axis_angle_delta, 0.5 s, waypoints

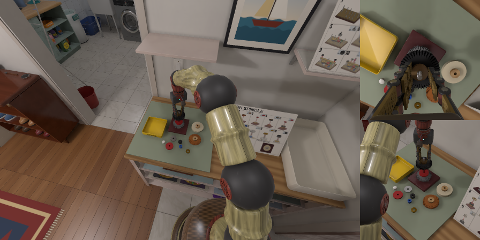R 697 229 1002, 0 -1 -100, 40 -92 1, 31. Camera 55 198 1769, 60 2 -80, 4 -100 0

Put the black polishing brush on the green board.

position: -1.7 2.1 6.5; rotation: -0.07 0.98 -0.17 0.2; gripper: 2.1
